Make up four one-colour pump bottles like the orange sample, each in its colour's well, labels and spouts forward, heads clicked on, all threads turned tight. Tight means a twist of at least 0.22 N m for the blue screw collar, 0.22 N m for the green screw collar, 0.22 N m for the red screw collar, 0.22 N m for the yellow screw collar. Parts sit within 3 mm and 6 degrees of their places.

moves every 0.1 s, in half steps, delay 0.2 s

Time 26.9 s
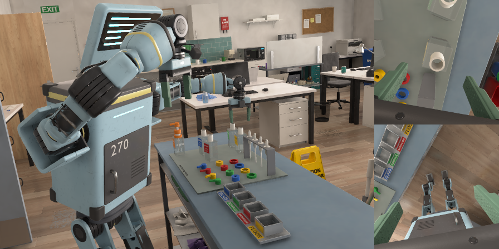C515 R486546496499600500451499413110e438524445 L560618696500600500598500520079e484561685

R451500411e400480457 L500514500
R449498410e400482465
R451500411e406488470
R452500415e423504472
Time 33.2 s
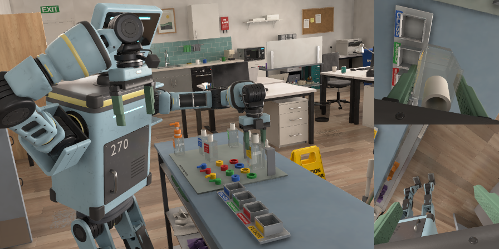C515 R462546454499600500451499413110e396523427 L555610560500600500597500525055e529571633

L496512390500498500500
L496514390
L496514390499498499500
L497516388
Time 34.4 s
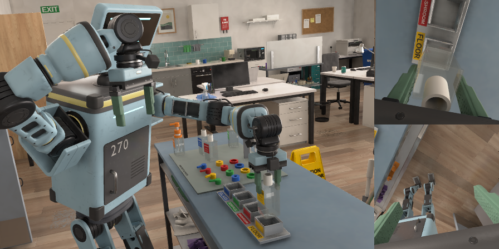C515 R462546453499600500451499413110e396523427 L553625499500600500596500528055e522573570

hold
L501500499
hold
hold
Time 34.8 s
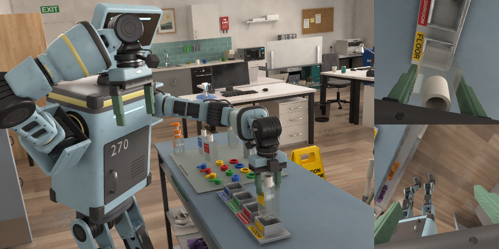C515 R462546454499600500451499413110e396523427 L553626499500600499596500528055e522574570

hold
L497508503
L495518506
L496530504
L499534501
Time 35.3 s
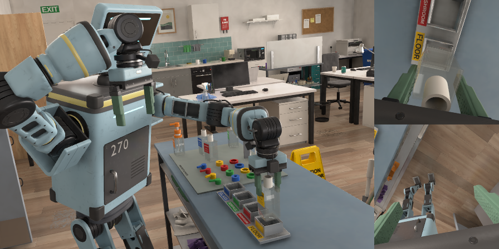C515 R462546454499600500451499413110e396523427 L553627499500600500596500528055e522574570

L500536500
L500536500501500499500
L500532500
L500524500
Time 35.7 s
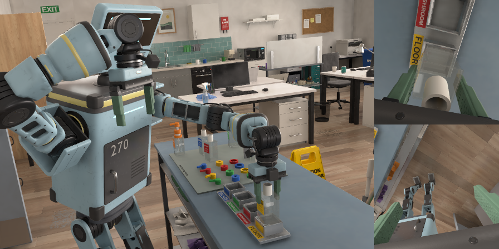C515 R462546454499600500451499413110e396523427 L552634500500600499596500528055e522578571

L500512500
hold
hold
hold
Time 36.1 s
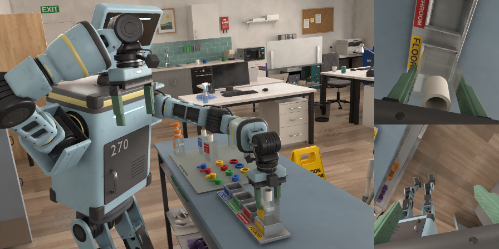C515 R461546454499600500451499413110e396523427 L552638500500600500596500528055e521580570

hold
L500500500
hold
hold
hold
L500500500500500500521
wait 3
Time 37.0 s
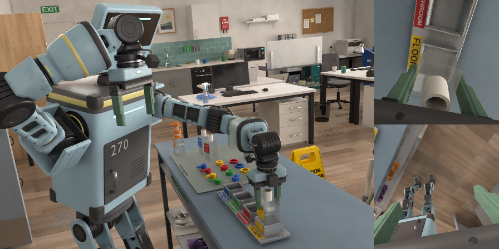C515 R462546454499600500451499413110e396523427 L553638500500600500596500528064e521580570

L500494500
L500482500
L499466510
L498452530
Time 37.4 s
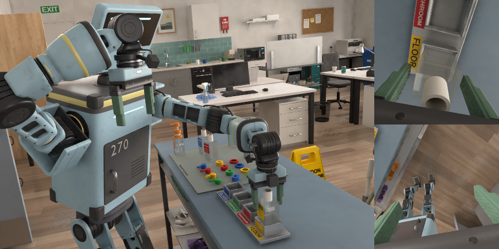C515 R462546454499600500451499413110e396523427 L552638500500600500596500528076e521580570

L497450558500498500500
L493466587500496500500
L491482607501494501500
L490492614501494501500
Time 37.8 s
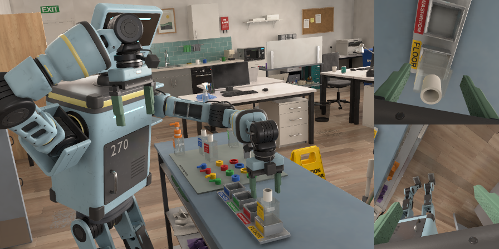C515 R461546454499600500451499413110e396523427 L552628508501600500596499528076e528577585

L490494614500494503500
L489496615500496503500
L489498613501496501500
L487500614501494501500
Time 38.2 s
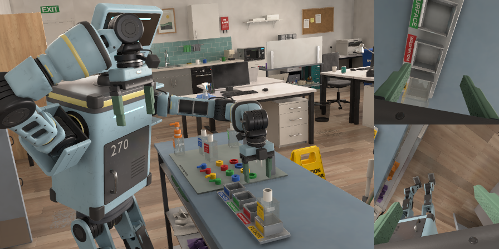C515 R462546454499600500451499413110e396523427 L550626530501600500595499532076e531578605

L487498614501494501500
L487498614501496501500
L486500613500496503500
L484498612499494501500
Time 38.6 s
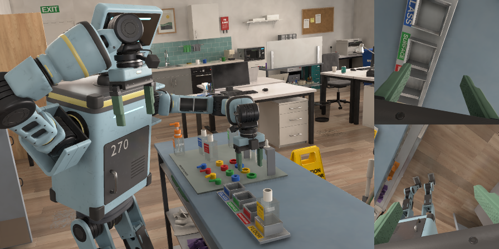C515 R462546454499600500451499413110e396523427 L547625554501600500593499536076e529577629

L481498612500494500500
L479498612501496501500
L477498611501496501500
L478498609501494501500
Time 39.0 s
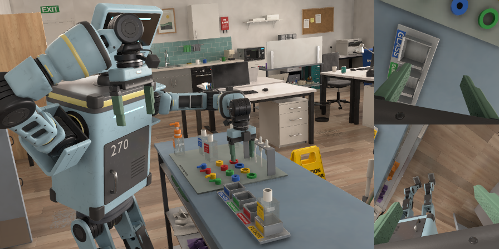C515 R462546454499600500451499413110e396523427 L544625579501600499592499539076e520575653

L476498609501494501500
L473496609500496500500
L470496610500496500500
L470498607500494500500
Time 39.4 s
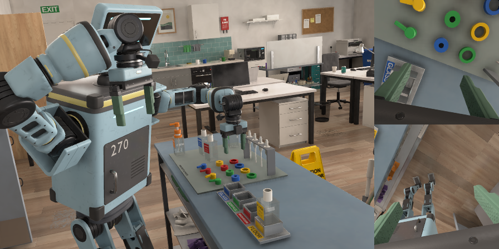C515 R462546454499600500451499413110e396523427 L539624603501600500590499543076e504569672

L470498607500494503500
L467498607500494503500e400464540
L467498607e399468533
L467498607500496500500e402470523
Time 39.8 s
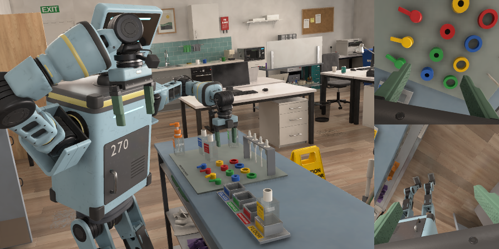C515 R461546454499600500451499413110e396523427 L532624627500600500589500546076e483559685

L466498608500494500500e406470516
L466500606500494500500e413474508
L467500604501494499500e422478503
L469502598e433486500
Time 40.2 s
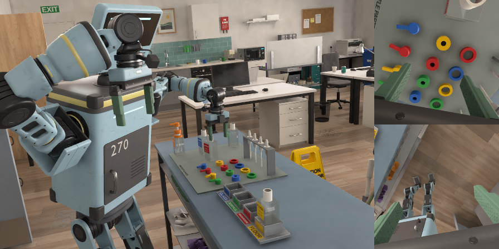C515 R461546454499600500451499413110e396523427 L525623651500600499587500549076e461552691

L474502584501496501500e450492499
L482506556
L492506530
L497504513500500500500
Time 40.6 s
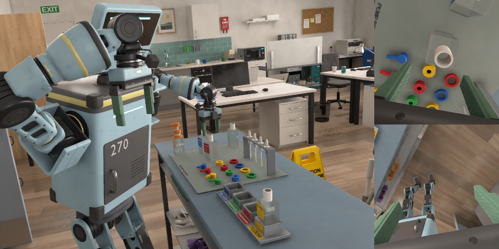C515 R461546454499600500451499413110e396523427 L518624673500600500585500552076e445548691

hold
hold
hold
hold
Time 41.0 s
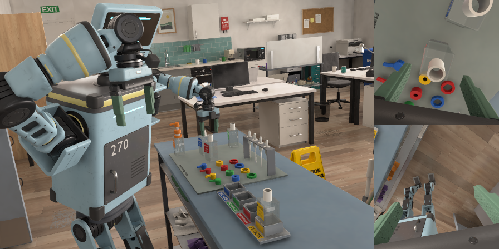C515 R462546454499600500451499413110e396523427 L517624676500600500585500552076e444548691

L501514499
L501530499500502500500
L500554500
L500568500500504500500
L500558500e519516503
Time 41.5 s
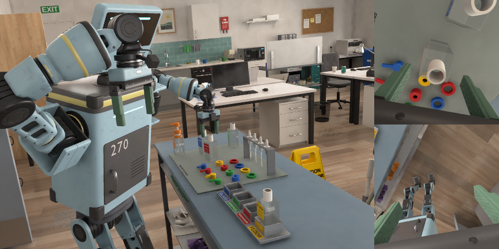C515 R462546454499600500451499413110e396523427 L517628676500600500585500552076e446549691

L500540500
L500520500
hold
hold
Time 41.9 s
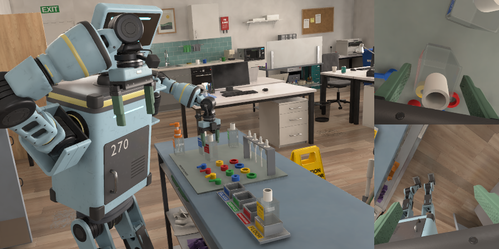C515 R462546454499600500451499413110e396523427 L517640676500600500586500550076e450551692

hold
hold
L500500500500500500460
L500500500500500500460
L500500500500500500460
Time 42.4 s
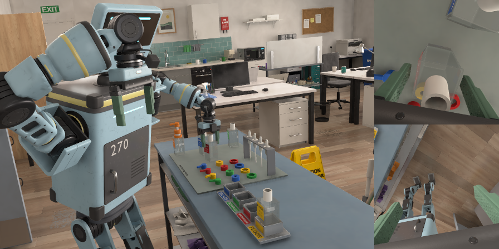C515 R462546454499600500451499413110e396523427 L517641676500600500586500550075e450551692

L500500500500500500460
L500500500500500500490
L500500500500500500490
L500492500500500500490
L500480497
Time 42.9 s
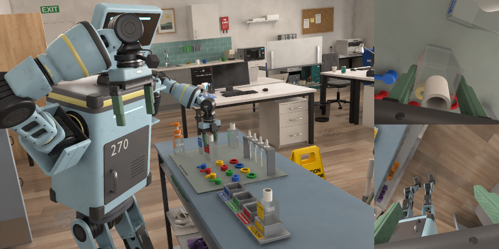C515 R462546454499600500451499413110e396523427 L517641676500600500586500550055e450551692

L506466481
L515456452500502500500
L525458423500504500500
L531470405501506501500e551514500
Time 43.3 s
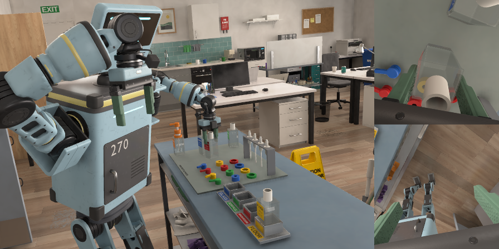C515 R461546454499600500451499413110e396523427 L518635673500600500586500550055e449550692

L535480397500506500500e566524497
L534486394500504500500e578524494
L534490394500504500500e587526486
L534494394500506500500e594528479
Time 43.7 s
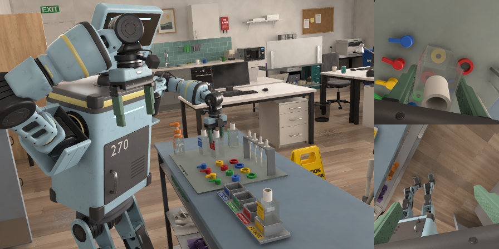C515 R462546454499600500451499413110e396523427 L525629652500600500588500547055e459553691

L533494393500506500500e593534473
L531492392499506499500
L529494392
L529494392500504500500
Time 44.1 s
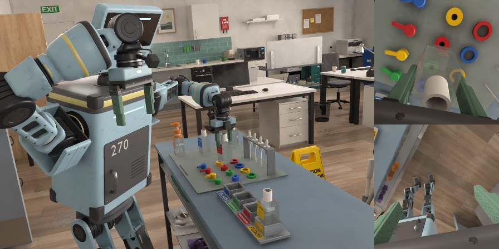C515 R462546454499600500451499413110e396523427 L532627629500600501590499544055e479559687

L526494392500506500500
L524494391500506500500
L522494391500506500500
L520494390499506499500e575522415
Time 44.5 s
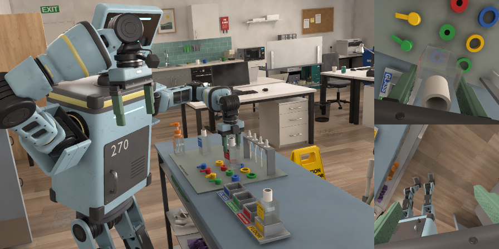C515 R462546454499600500451499413110e396523427 L538626605500600500592500540055e500567675

L517494390499504499500e568516411
L514494390499504499500e562514405
L510498389500506500500
L510494389500506500500
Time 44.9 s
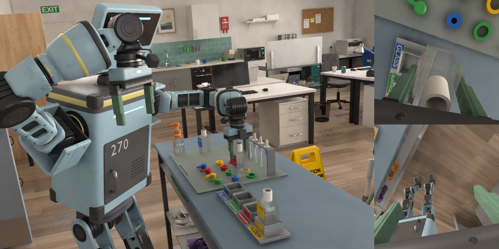C515 R462546454499600500451499413110e396523427 L542624580500600500593500537055e517572656

L509494388499506499500
L507494389499504499500
L507496389499504499500
L506500388500506500500
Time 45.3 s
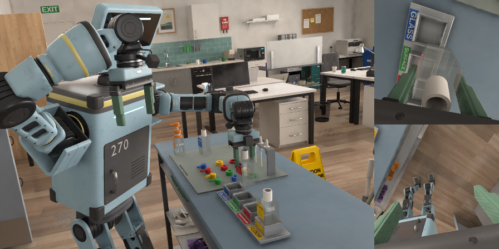C515 R462546454499600500451499413110e396523427 L544623556500600500595500533055e528575634

L506504393500506500500
L508508400499504499500
L505512422499504499500
L503516452
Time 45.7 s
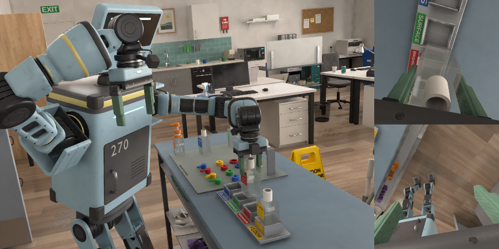C515 R462546454499600500451499413110e396523427 L545624532499600501596500529055e532576610

L503514479
L502508494
hold
hold
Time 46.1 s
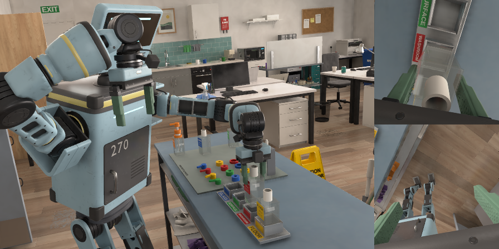C515 R462546454499600500451499413110e396523427 L546626522500600500596500528055e531577598

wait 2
L500508497
L500518494
L500528494
L500532497
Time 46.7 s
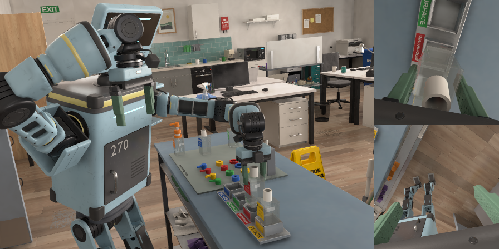C515 R462546454499600500451499413110e396523427 L546627522500600500596500528055e531578598

L499534499
L500534500
L500528500
L500522500
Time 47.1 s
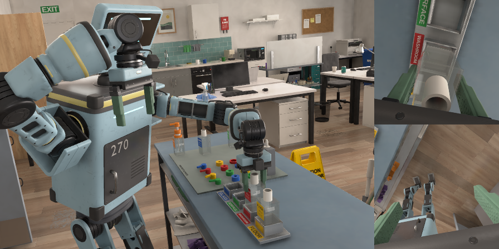C515 R462546454499600500451499413110e396523427 L546634522500600500596500528055e530581597

L500512500
L500504500
hold
hold
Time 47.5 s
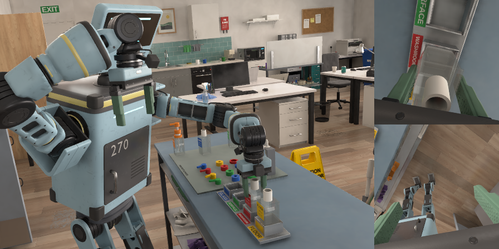C515 R461546454499600500451499413110e396523427 L546638522500600500596500528055e529583597

hold
L500500500
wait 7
L500500500500500500521
hold
hold
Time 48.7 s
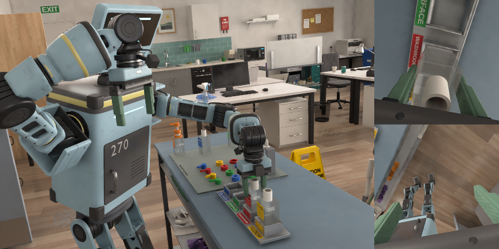C515 R462546454499600500451499413110e396523427 L546638522500600500596500528055e530583597

hold
L500498500
L500486500
L500472506
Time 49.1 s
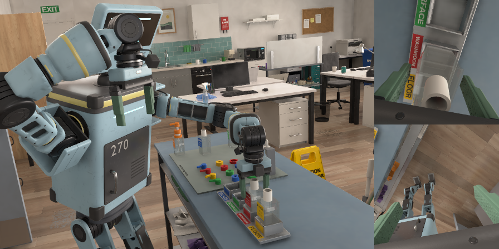C515 R462546454499600500451499413110e396523427 L546638522500600500596500528076e530583597

L500456524
L500450551
L504460581500502500500
L502476603
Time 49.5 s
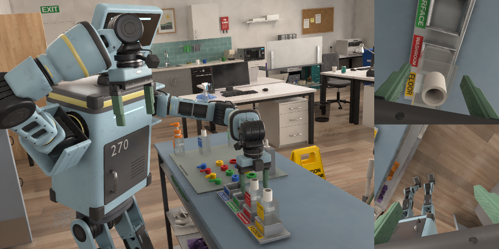C515 R462546454499600500451499413110e396523427 L546633524500600500596500528076e530580599

L503486612501504501500
L503488612
L503490612501502501500
L504490610500502500500
